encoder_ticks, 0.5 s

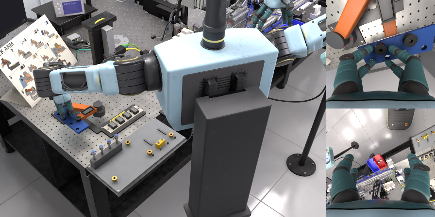R joints 37 119 -11 131 -53 95 120, 290 -347 496, 0 0 -100, 0 100 0, 112, tips 19 -66 131, 19 66 131, -19 66 131, -19 -66 131. L joints 64 60 -93 67 -93 62 -160, 485 449 115, 0 0 -100, -98 -21 0, 31, tips 19 24 131, 19 -23 131, -19 -19 130, -19 20 130. Torso joints 923. Base. Camera -758 396 1180, 71 -22 -67, -30 -95 0
2466,3407,1922,3534,1441,3129,3412,112,19,-66,131,19,66,131,-19,66,131,-19,-66,131,2778,2729,991,2812,995,2750,229,31,19,24,131,19,-23,131,-19,-19,130,-19,20,130,923,0,0,2048

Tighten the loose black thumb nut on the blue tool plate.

2465,3407,1923,3534,1441,3129,3412,112,19,-66,131,19,66,131,-19,66,131,-19,-66,131,2770,2730,1002,2842,976,2756,763,30,19,24,131,19,-24,131,-19,-22,131,-19,22,131,923,0,0,2048
